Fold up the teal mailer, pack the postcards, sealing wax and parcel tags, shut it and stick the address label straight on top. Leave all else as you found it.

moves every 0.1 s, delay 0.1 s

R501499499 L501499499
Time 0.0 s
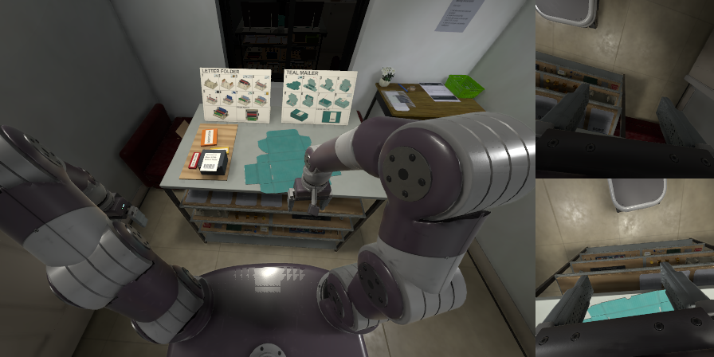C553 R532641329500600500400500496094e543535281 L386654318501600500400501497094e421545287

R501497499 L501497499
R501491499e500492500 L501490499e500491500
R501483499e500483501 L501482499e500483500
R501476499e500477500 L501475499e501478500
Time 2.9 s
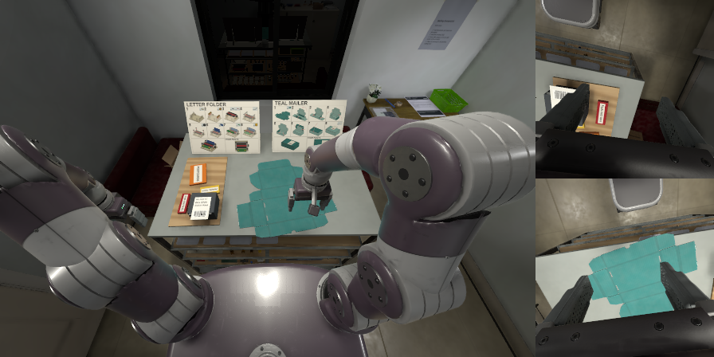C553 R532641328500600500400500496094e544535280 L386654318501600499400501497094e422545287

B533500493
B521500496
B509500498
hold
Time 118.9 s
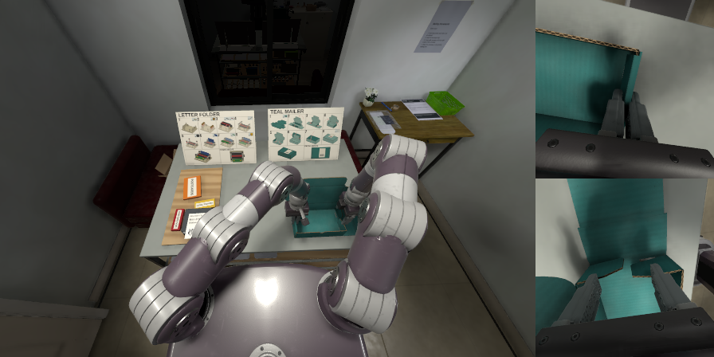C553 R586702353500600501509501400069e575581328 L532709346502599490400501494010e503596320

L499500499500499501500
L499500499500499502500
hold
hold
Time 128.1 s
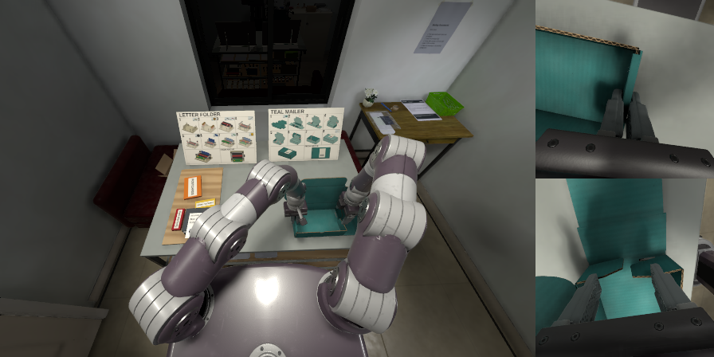C553 R587702354500600500509500400069e576582330 L533709347508599491400508494011e502596322

L502512500
L502509499
L501506499
L501503499499498498511
hold
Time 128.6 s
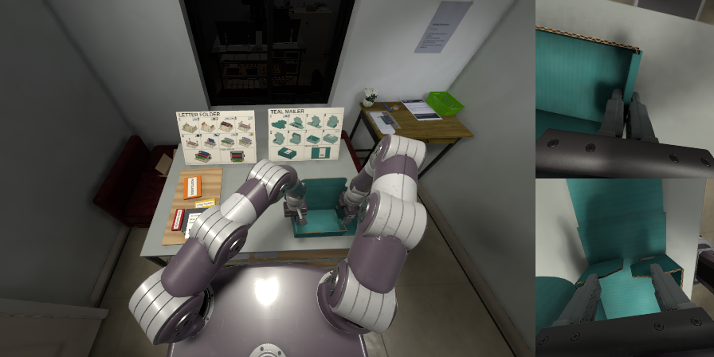C553 R586702353500600500509500400069e576582329 L532709346508599491401508494011e502595321

hold
hold
hold
hold
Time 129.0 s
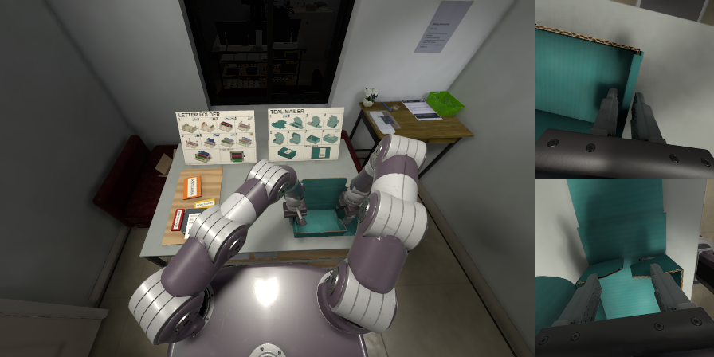C553 R586702353500600500509500400069e576582328 L532710346510599490401509492022e501596321

L500496500
L500492500500500501500
L500485500500500504500
L500479500500501506500
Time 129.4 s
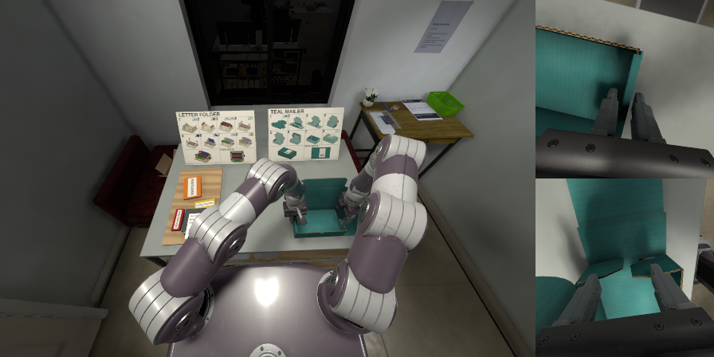C553 R586702353500600500509500400069e576582328 L532708346509599490401508492022e501594321

L500480499500501505500
L499485499500500504500
L499492500
hold
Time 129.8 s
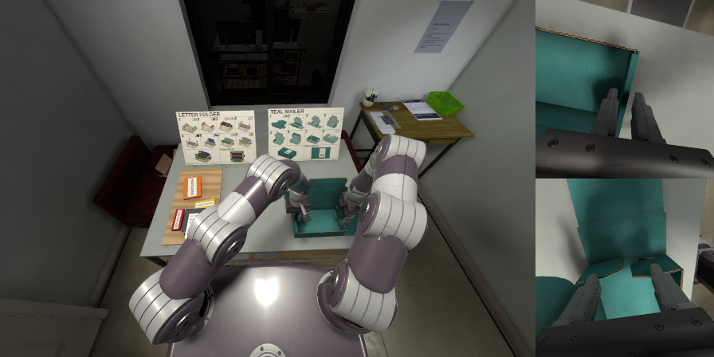C553 R586702353500600500509500400069e576582328 L532700346502600491400502492022e502589319

hold
hold
L501500500499500500478
hold
hold
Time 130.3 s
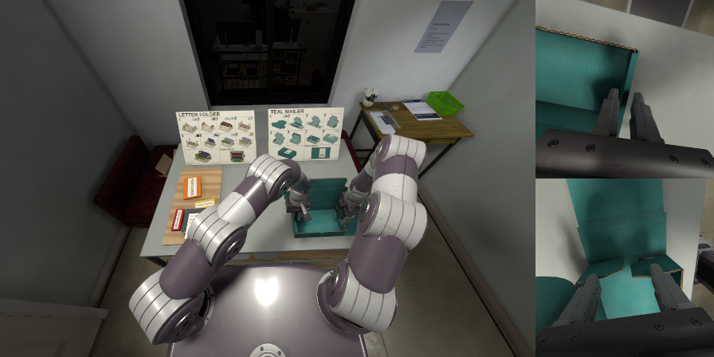C553 R586702353500600500509500400069e576582328 L532700346502599490400501492005e502589319

hold
L500502499
L500504499
L500506499
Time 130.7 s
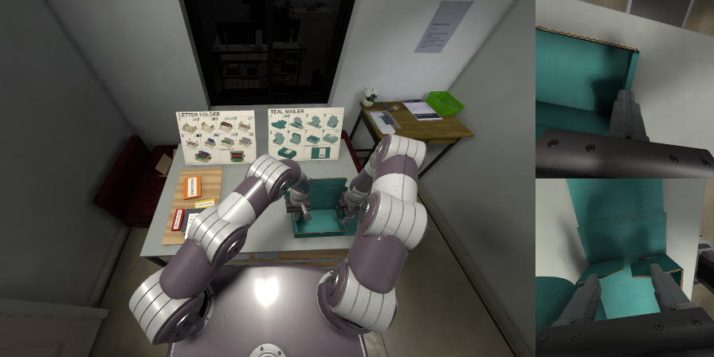C553 R586702353500600500509500400069e576582328 L532700346502599490400501492000e502589319

L501507500
L501508500
L500508500
L500510500
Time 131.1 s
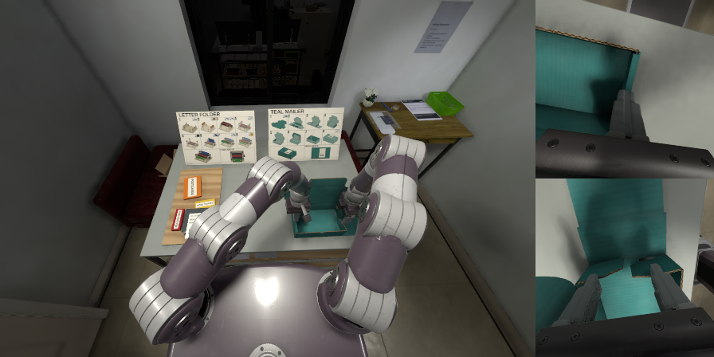C553 R587703353500600500509500400069e576582329 L532702346502599490400501492000e503591319

L500511500
hold
hold
hold
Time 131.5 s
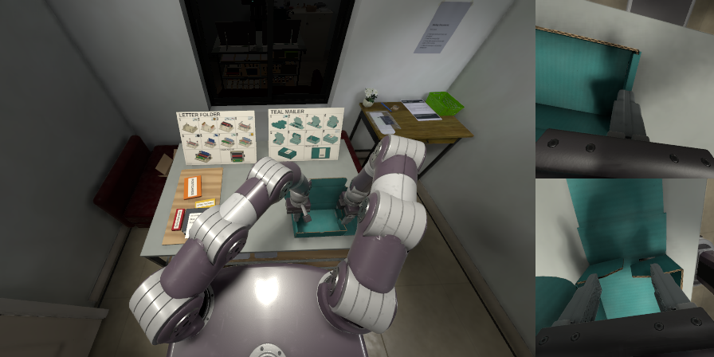C553 R587703354500600500509500400069e576582329 L533703347502600490400501492000e503592320

R499505498499502500500
R498502497499504500500
R498494498499510500500
R500485499499515499500
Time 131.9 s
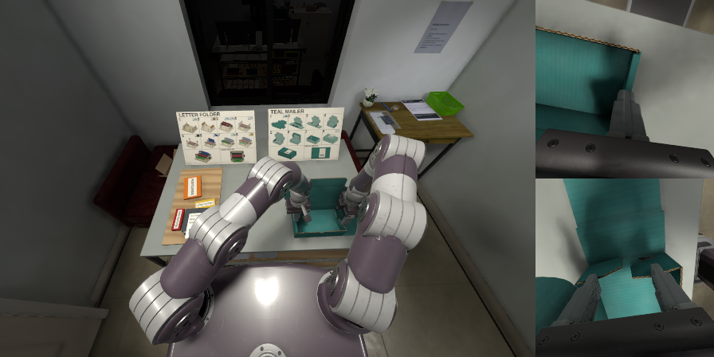C553 R586702353500600500504500400070e575582329 L532702346502600490400501492000e503591319

R506482501499518499500 L500509500
R511486500499518499500 L500508500
R517493500499518499500
R522498500499519499500
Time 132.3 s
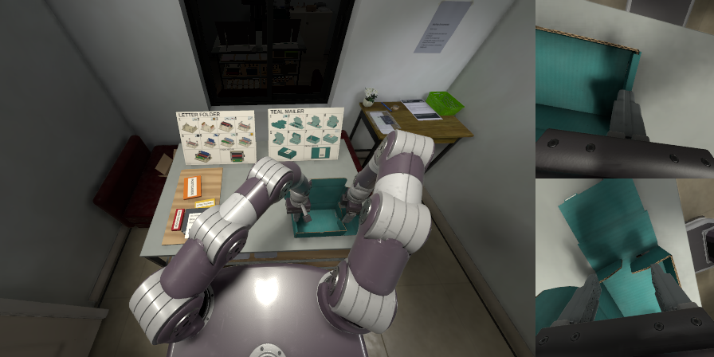C553 R589696352502600499479499402070e575577326 L532702346502599490400501492000e503591319

R524501501499518499500
R524501500499518498500
R524501500499518498500
R524501500499518498500
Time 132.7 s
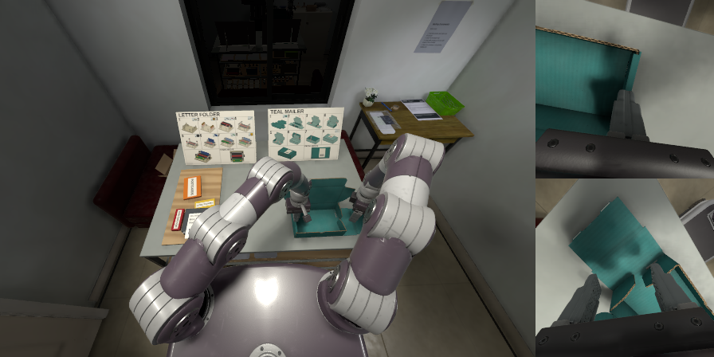C553 R599696352503600497453499412070e580578325 L532702346502599490400501492000e502591319

R524501500499518498500
R524501500500519498500
R523503500500518499500
R523505501499518499500
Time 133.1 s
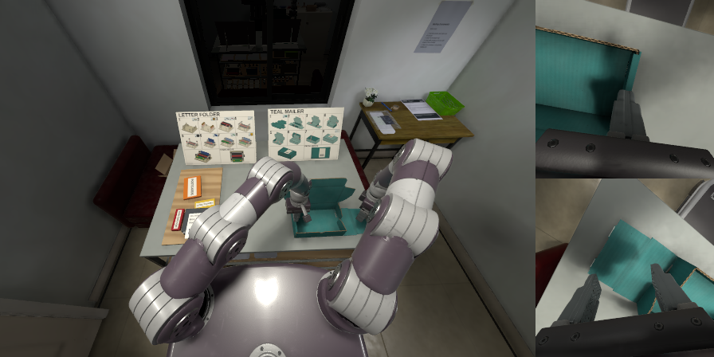C553 R610696352504600495430499428070e586581324 L532702346502599490400501492000e502591319

R522507501499518498500
R522509501499519498500
R520511502499518498500
R519512502500518498497
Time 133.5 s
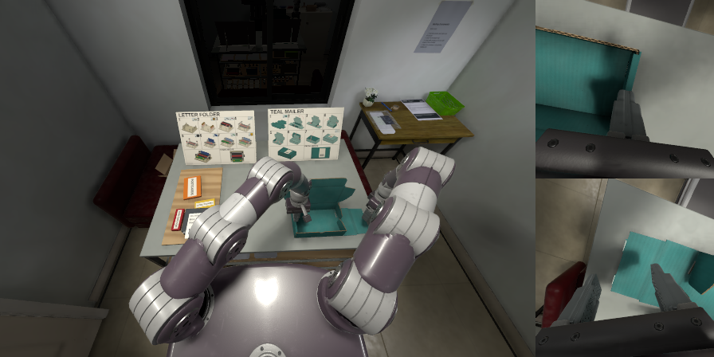C553 R619700352503600493414499450070e591587323 L532702346502599490400501492000e502591319

R519513503500518498500
R519515502499518498500
R519516503499518498500
R518516503500518498500
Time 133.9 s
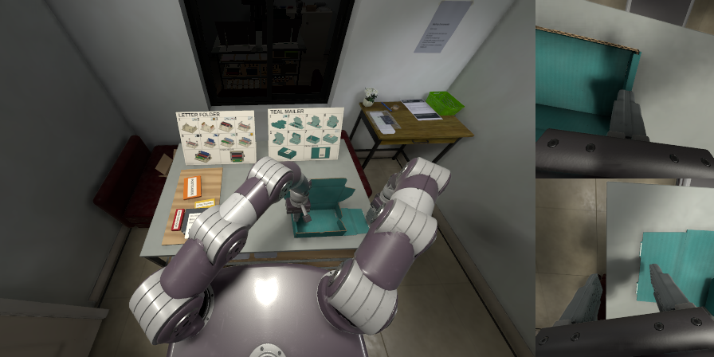C553 R628706353503600491403501475067e596596323 L532702346502599490400501492000e502591319

R514518502500514499500
R509520501500509499500
R505518501500504499500
R501515501
